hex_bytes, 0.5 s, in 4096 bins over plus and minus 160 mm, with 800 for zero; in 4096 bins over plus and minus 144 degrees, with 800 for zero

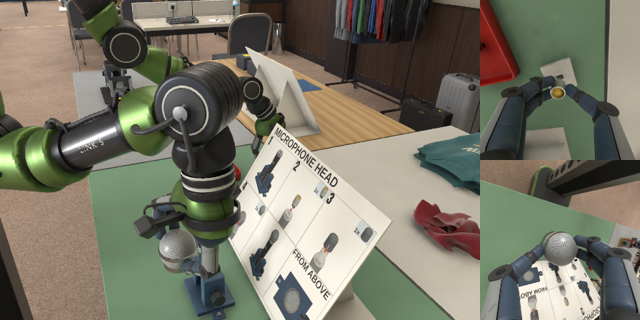R -81 363 433, -36 84 40, -55 -54 64, 43, tips 0 -32 145, 12 28 145, -12 29 146. L 93 564 1076, 0 100 0, 100 0 8, 14, tips 0 16 145, 12 -16 146, -12 -16 147. Base. Camera 632, 0 46 89, 100 -1 0

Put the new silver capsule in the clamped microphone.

800800800800800800C638008008008008008008008008007DD7DC7D280080080BFF9800800800800800800800800800800800800
